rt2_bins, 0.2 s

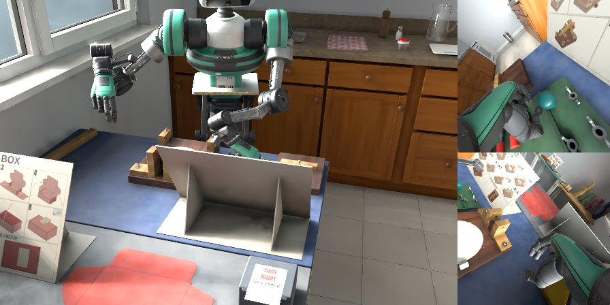R 470 -379 966, 0 0 -100, 98 21 0, 27, tips 15 26 124, 24 68 125, 6 68 125, -10 40 66, -22 39 59. L 548 83 773, 0 -1 -100, -27 -96 1, 15, tips 17 -26 106, 17 -68 108, 7 -43 74, -10 -40 66, -22 -39 59. Base. Camera 1833 27 1542, -89 -1 -46, -1 100 0

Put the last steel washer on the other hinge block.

0 128 128 128 128 128 128 183 128 128 128 128 128 128 128 128 128 128 128 128 128 128 128 128 128 124 128 128 128 214 128 128 128 128 128 128 128 128 128 128 128 128 128 128 128 128 128 128
